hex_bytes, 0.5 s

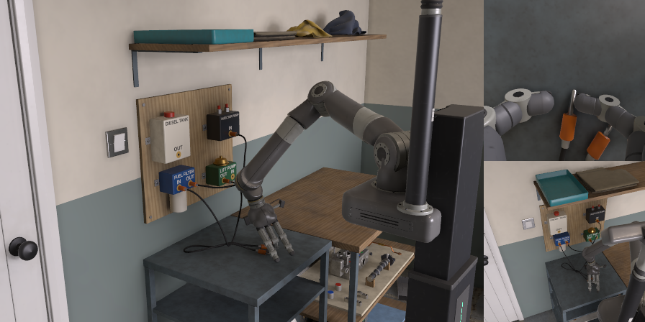R 103 794 1730, 30 95 5, 32 -5 -95, 22, tips 0 -24 158, 30 119 162, 0 21 160, -30 124 157. Camera 1600, 0 26 97, 100 1 0

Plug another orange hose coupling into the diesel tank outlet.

8028127F8800800800DA2800800800800800800800800800800800800
